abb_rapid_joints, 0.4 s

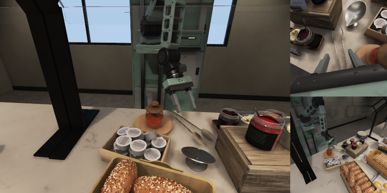R joints -20 50 -7 124 157 36 10, 720 49 78, 56 33 -76, 51 -86 0, 60. Torso joints 845. Camera 1253 -62 368, -90 -8 -42, -9 100 0
MoveAbsJ [-20.4,50.0,-6.7,124.5,157.5,36.4,10.4], vmax, fine, tool0;
g_MoveTo 59.7;
Set_torso [844.7];

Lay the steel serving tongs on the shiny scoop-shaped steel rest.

MoveAbsJ [-23.3,57.2,-9.4,120.2,158.9,39.4,12.9], vmax, fine, tool0;
